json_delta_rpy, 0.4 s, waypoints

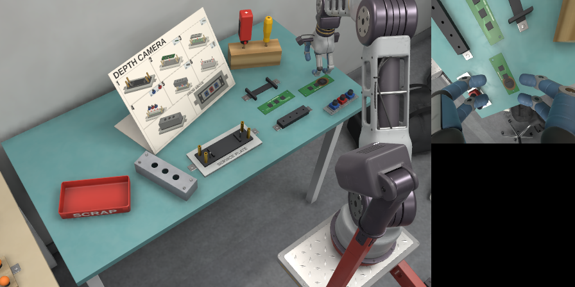R 827 -310 106, 1 0 -100, 91 -41 1, 50, tips 18 -33 131, 18 33 131, -18 32 131, -18 -33 132. Camera 92 653 1150, 50 -36 -79, -59 -81 0

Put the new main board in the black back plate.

{"arm": {"position": {"x": 3.4, "y": 31.1, "z": 4.1}, "rotation": {"roll": 0.7, "pitch": 0.4, "yaw": -34.4}, "thumb": {"thumb_x": 0.0, "thumb_y": 0.0, "thumb_z": -0.1}, "index": {"index_x": 0.0, "index_y": 0.2, "index_z": -0.1}, "middle": {"middle_x": 0.0, "middle_y": 0.1, "middle_z": 0.0}, "ring": {"ring_x": 0.0, "ring_y": -0.5, "ring_z": 0.2}}}
